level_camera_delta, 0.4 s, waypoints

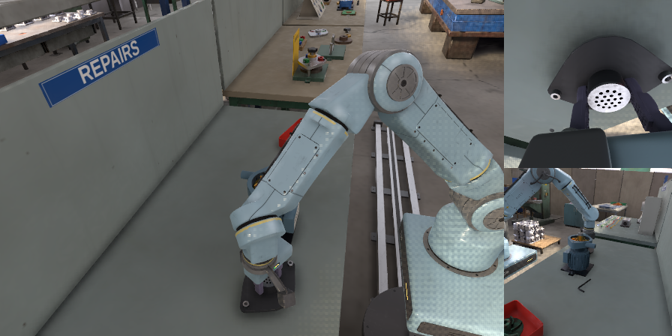R -15 603 371, 0 100 -1, 73 1 69, 46. Camera 648, -3 61 79, 100 6 0

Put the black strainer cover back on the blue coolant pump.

R506358527500475499484
